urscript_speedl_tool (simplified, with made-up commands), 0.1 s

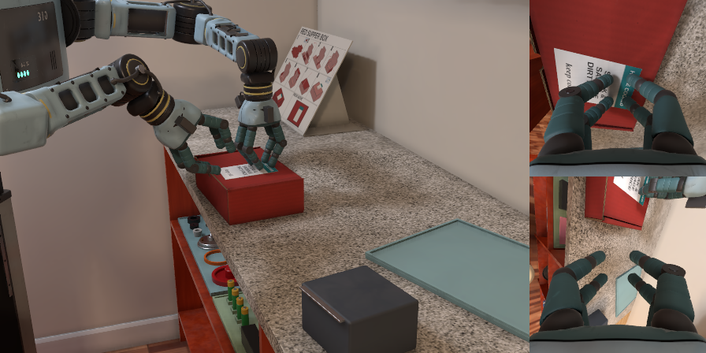R -97 342 1100, 60 70 37, 56 -71 42, 31, tips 18 -24 131, 19 23 131, -19 23 131, -19 -23 131. L -20 417 1302, 1 100 1, 87 -1 50, 16, tips 19 19 133, 19 -14 131, -19 -14 131, -19 15 132. Base. Camera 1389, -1 33 94, 100 3 0

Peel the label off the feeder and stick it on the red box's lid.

right: speedl(in_tool([-0.160, -0.083, -0.119, 0.45, 0.30, -0.35]), a=5)
right: rq_move(186)
right: set_thumb([0.000, 0.000, 0.000])
right: set_index([0.000, 0.000, 0.000])
right: set_middle([0.000, 0.000, 0.000])
right: set_ring([0.000, 0.000, 0.000])
left: speedl(in_tool([0.012, -0.063, 0.000, 0.00, 0.00, 0.00]), a=5)
left: rq_move(223)
left: set_thumb([-0.001, -0.013, -0.008])
left: set_index([0.000, 0.000, 0.000])
left: set_middle([0.000, 0.000, 0.000])
left: set_ring([0.000, 0.000, 0.000])
set_base([0.000, 0.000, 0.00])
